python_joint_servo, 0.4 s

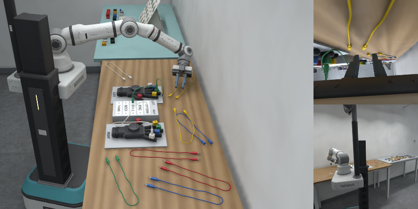R joints 66 76 47 -49 87 -51, 179 -670 51, -82 -3 -57, 4 -100 0, 28. Torso joints 503. Base. Camera -1698 -1009 1051, 84 21 -51, 25 -97 1
arm.servo_j([1.144, 1.333, 0.817, -0.862, 1.518, -0.889])
arm.gripper.move(0.028)
torso.move(0.503)
base.move(0.000, 0.000, 0.000)

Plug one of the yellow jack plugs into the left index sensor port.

arm.servo_j([1.159, 1.347, 0.802, -0.855, 1.523, -0.884])
